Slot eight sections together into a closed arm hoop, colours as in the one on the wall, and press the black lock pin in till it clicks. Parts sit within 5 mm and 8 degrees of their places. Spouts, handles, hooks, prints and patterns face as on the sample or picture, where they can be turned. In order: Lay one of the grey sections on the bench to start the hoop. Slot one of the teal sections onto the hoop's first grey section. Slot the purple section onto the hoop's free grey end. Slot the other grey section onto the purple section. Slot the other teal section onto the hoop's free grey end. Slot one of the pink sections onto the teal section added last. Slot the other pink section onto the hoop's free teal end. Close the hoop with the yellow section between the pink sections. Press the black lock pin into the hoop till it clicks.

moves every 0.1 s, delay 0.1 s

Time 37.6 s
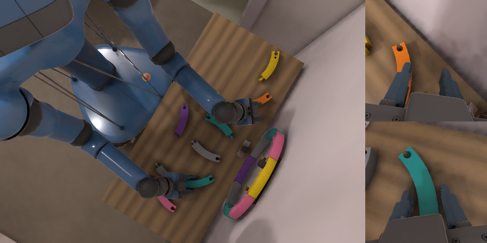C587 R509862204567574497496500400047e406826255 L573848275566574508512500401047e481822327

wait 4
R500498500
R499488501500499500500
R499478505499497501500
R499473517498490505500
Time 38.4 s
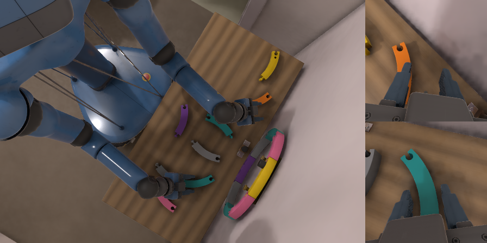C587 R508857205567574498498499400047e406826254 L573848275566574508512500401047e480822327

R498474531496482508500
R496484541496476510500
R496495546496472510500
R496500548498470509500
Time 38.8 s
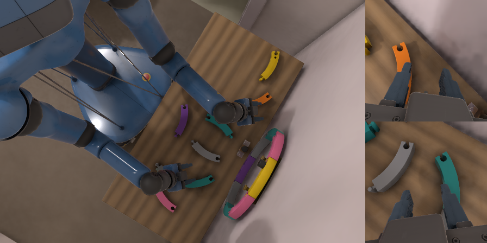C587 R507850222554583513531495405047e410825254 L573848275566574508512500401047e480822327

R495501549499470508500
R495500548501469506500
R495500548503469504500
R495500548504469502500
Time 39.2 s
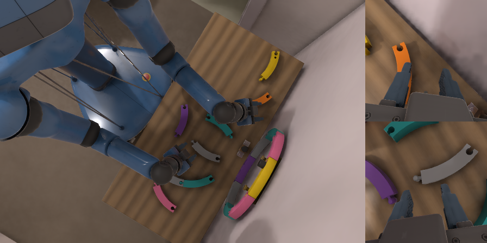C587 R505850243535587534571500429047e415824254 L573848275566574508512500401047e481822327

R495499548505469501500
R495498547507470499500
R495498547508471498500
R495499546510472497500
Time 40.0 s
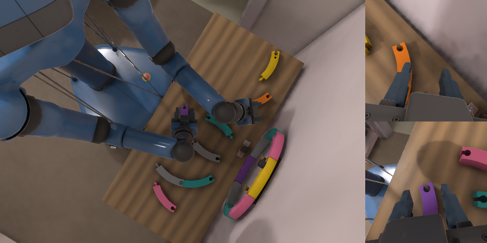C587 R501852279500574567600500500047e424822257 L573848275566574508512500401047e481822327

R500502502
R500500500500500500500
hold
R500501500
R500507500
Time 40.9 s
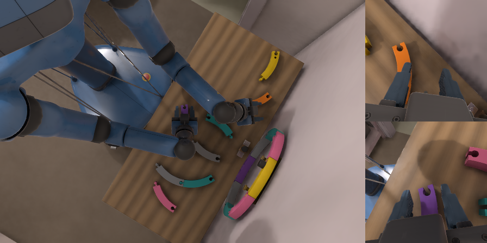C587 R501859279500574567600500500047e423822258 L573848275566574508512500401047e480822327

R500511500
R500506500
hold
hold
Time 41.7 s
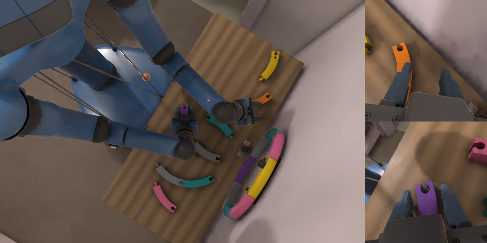C587 R501863279500574567600500501047e423822257 L573848275566574508512500401047e480822327

hold
R500499500500500500469
hold
R500500500
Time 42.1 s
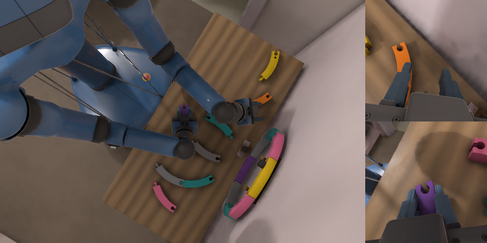C587 R501863279500574567600500501028e423822257 L573848275566574508512500401047e480822327

hold
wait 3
R499489500500501500500
R499477499500502500500
R498472495500508500500
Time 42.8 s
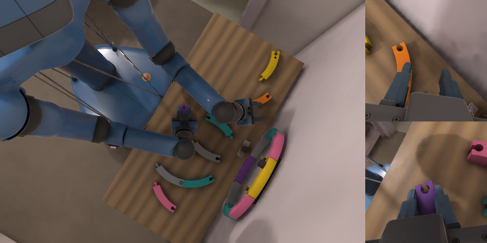C587 R501858278501574567600500499028e423822257 L573848275566574508512500401047e480822327

R497473492500514500500
R496482490500517500500
R496493490500517500500
R496499489500518500500
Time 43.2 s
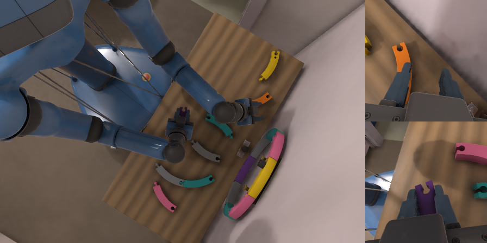C587 R499850274517575565597500475028e415825258 L573848275566574508512500401047e480822327

R496500489500518500500
R496500489500518500500
R496500488500519500500
R496499488500519500500
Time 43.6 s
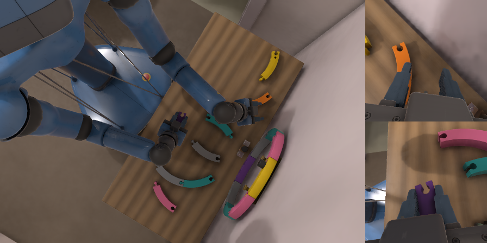C587 R497850268536574556584500446028e404827261 L573848275566574508512500401047e480822327

R495499488500518499500
R495500488500518500500
R495500488500518500500
R495500487500518500500
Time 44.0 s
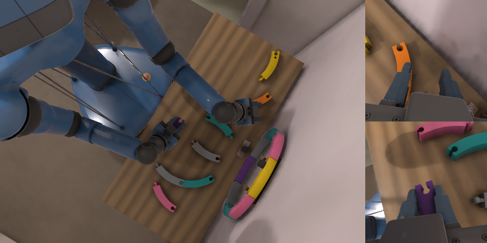C587 R495850264549574546568500427028e394827264 L573848275566574508512500401047e480822327

R495500487500518500500
R495500487499519500500
R494500487499519500500
R494499488500518500500
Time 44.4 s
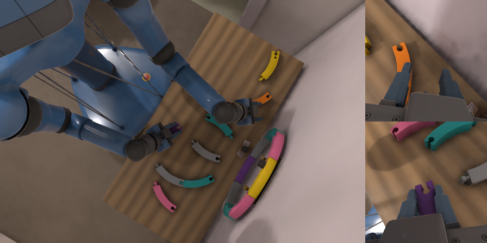C587 R493850258560574530545500411028e385827267 L573848275566574508512500401047e480822327

R494499487500518500500
R494500487500518500500
R493500487500518500500
R493500487500519500500
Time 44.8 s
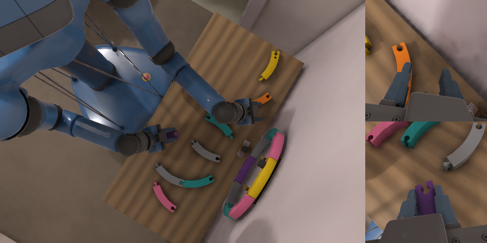C587 R490850252566574512518500402028e378826269 L573848275566574508512500401047e480822327

R493499487500519500500
R493500487500518500500
R493500486500518500500
R492500486500518500500
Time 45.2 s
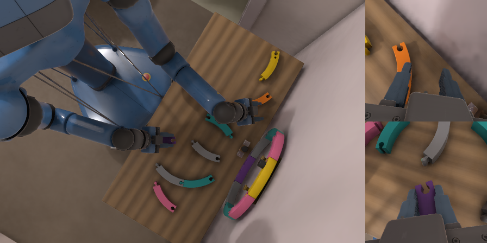C587 R487850246567574493490500401028e373825270 L573848275566574508512500401047e480822327

R492499487500518500500
R492499487500519500500
R492500487500519500500
R492500487500518501500
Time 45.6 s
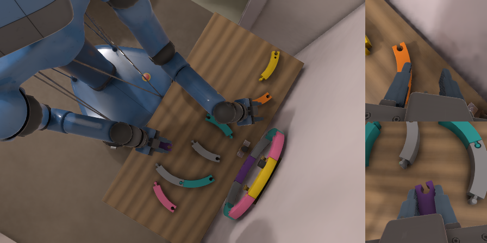C587 R484850240562574475462500407028e371825269 L573848275566574508512500401047e480822327

R491500487500518501500
R491499487500519500500
R491499487500519500500
R491500488500518500500
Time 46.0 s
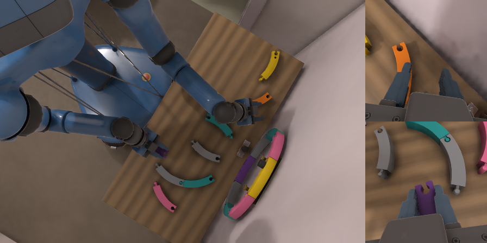C587 R480850234552574459438500422028e372825267 L573848275566574508512500401047e480822327

R491500488500518500500
R491500488500518500500
R490500488500519500500
R490502488500518500500
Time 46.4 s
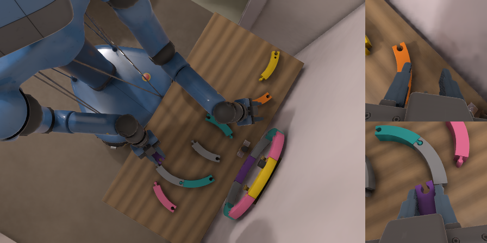C587 R476850229539574445418500442028e375826266 L573848275566574508512500401047e480822327

R491505489500517501500
R493509492500513501500
R496511496500508500500
R498508498
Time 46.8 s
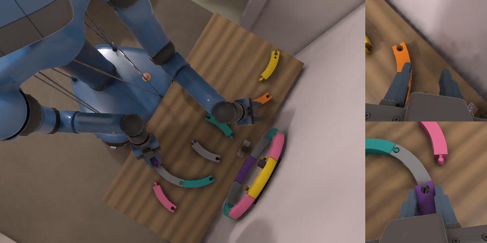C587 R473854225527574439409500459028e379826265 L573848275566574508512500401047e480822327

R499503500500501500500
hold
R500499500
hold
R500502501
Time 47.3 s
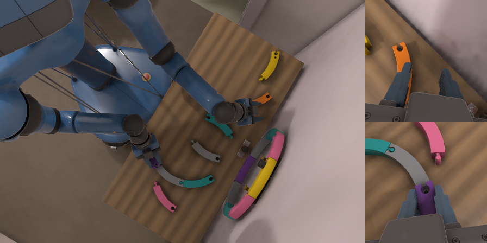C587 R473855225526574439408500460028e379826265 L573848275566574508512500401047e480822327

R501505502
R501508502
R500509501501500500500
R499511501
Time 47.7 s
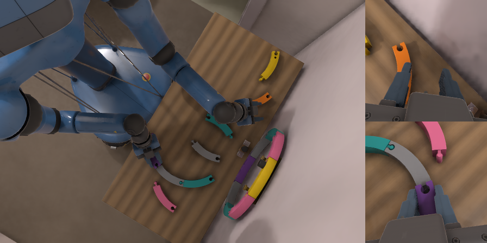C587 R473857225527574438408500460028e378826265 L573848275566574508512500401047e481822327

R499515501
R499518501503500501500
R499519500504500502500
R499518500505500502500
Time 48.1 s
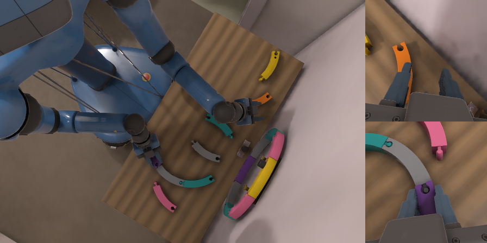C587 R473862225527574438408501461028e378826265 L573848275566574508512500401047e480822327

R499517500505500502500
R499513501
hold
hold
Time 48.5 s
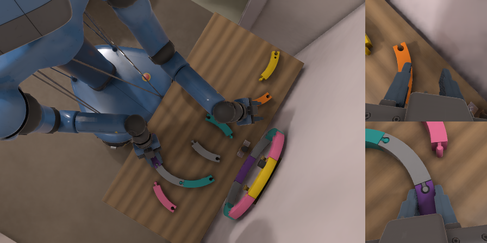C587 R473863225527574439408501461028e378826265 L573848275566574508512500401047e480822327

R499505500502500501500 L494501492500502500500
R499499500501500500500 L486501483500504501500
R500498499 L478500475500507501500
R500498499500500500519 L472499468500509501500
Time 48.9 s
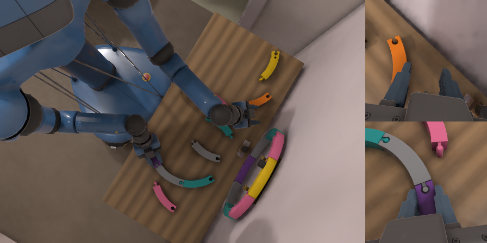C587 R473862225527575439408500461028e378826265 L566848267566575502504500400047e478822326

L468500465500510501500
L467500464500510500500
L467501464500510500500
R500498501 L467502463500510500500
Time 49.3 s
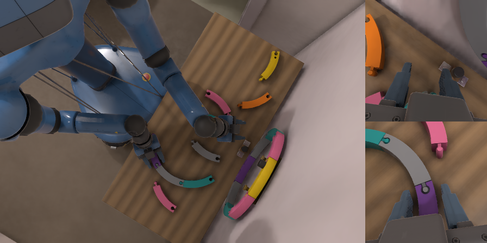C587 R473862225527574439408500461047e378826265 L553849253566575494490500400047e474822323

R499491500 L467501463500510500500
R498483500500499500500 L467501464500510500500
R493475500500496500500 L469503465499510500500
R488470500500492500500 L472505468499509500500
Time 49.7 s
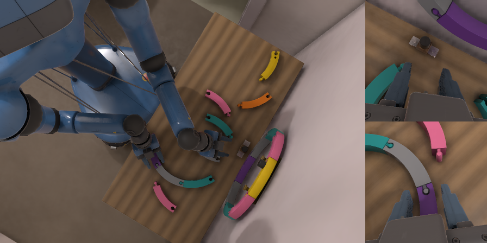C587 R472855225528574439409500458047e377826266 L539850237564575484476500403047e471821319

R483477500500489500500 L479508477500506499500
R481488500500488500500 L487510486500504499500
R484495500500490500500 L494506494
R490497500499493500500
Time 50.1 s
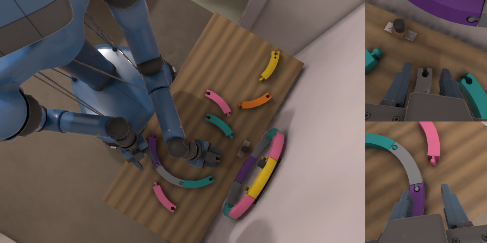C587 R464848225539575446418501443047e365823269 L532853229564574480469500405047e470820316

R495499500
R499500500500499500500
hold
hold
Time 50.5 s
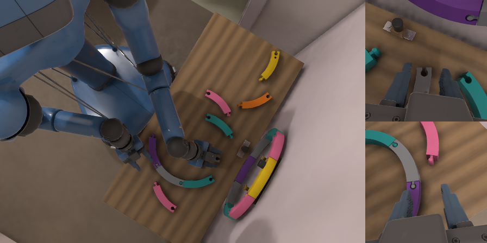C587 R463848225540574446419500441047e363822270 L532853229564574480469500405047e470820317

L499507501
L499514501
L499517501
L499517501
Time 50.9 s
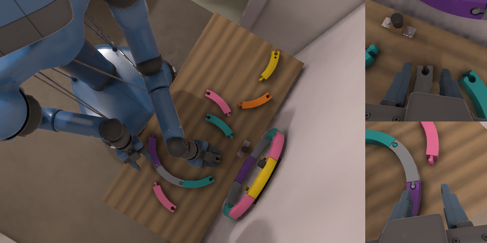C587 R463848225540574446419500441047e363822270 L532858230564574480469500405047e469821317

L499515501
L499511500
L500505500
hold
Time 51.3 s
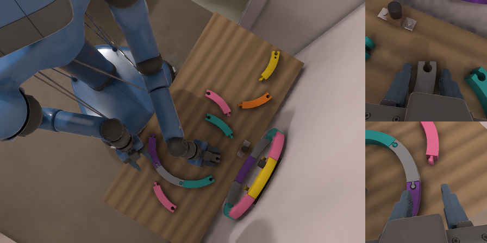C587 R463848225540574446419500441047e363822270 L532863230564574480469500405047e469821318

L500500500
L500500500500501500460
L500500500500501500460
L500500500500500500460
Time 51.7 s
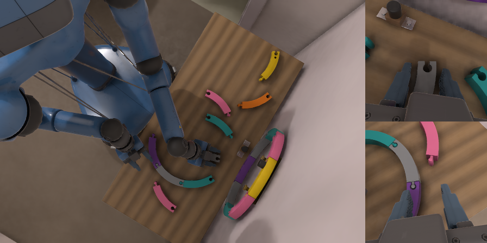C587 R463848225540574446419500441047e363822270 L532863230564574479468500405037e469821318

L500499500500500500460
L499499500500500501469
hold
hold
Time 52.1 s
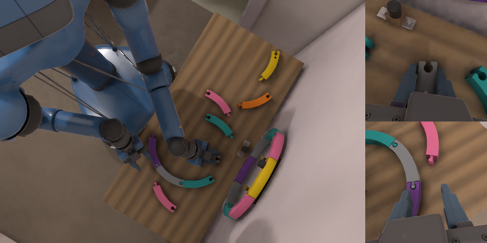C587 R463848225540574446419500441047e363822270 L532863230563575479469500405031e469821318

L500500500
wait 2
L499488500
L497477501500502500500
L491471503500508500500
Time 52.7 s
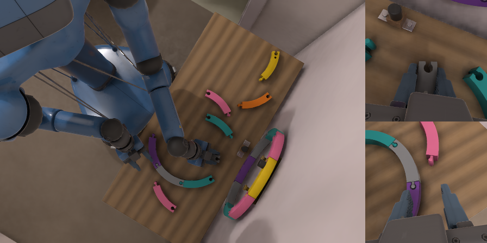C587 R463848225539574446419500441047e363822270 L531856230562575477466500406031e469821318

L483473507500513499500
L478482508500516500500
L477493508500518500500
L477499508500519500500
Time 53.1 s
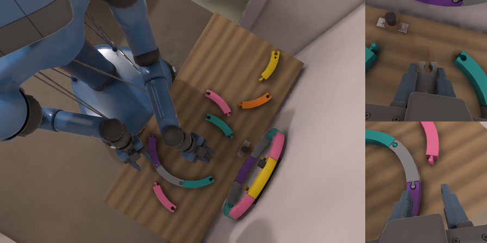C587 R463848225540574446419500441047e363822270 L521850234555575462443500418031e466825328

L477500509500519500500
L477500509500518500500
L476500509500518500500
L475500509500518500500
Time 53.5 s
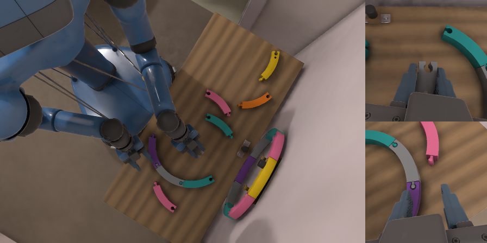C587 R463848225540574446419500441047e363822270 L512850237544574450424500434031e462827340

L475500509500518500500
L475499509500519500500
L476500510500519501500
L476500510500518501500
